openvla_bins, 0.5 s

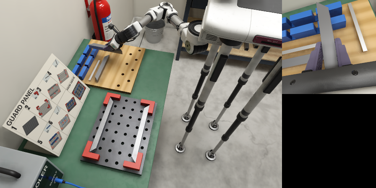R -219 -293 1288, -72 23 65, 26 -78 56, 25. Base. Camera 999, 0 -58 -82

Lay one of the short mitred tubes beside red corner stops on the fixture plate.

140 205 73 128 128 127 0 128 128 128
